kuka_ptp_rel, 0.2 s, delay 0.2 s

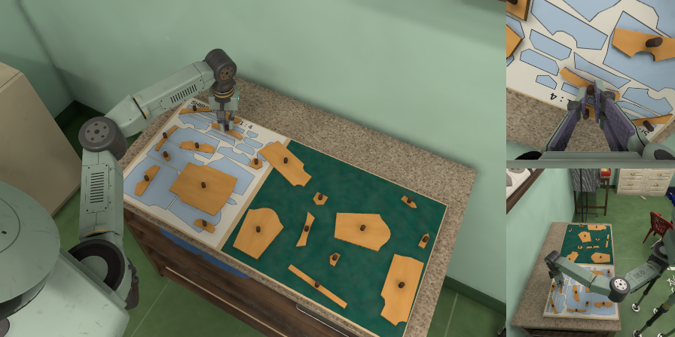R joints -52 98 87 73 83 96 126, 820 156 45, 0 0 -100, -53 85 0, 11. Torso joints 619. Base. Camera 209 -412 1042, 44 33 -84, 59 -81 -2

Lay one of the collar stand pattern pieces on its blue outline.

PTP_REL {A1 0.02, A2 -0.05, A3 0.04, A4 -0.01, A5 0.04, A6 -0.06, A7 0.02}
GRIP(27.9)
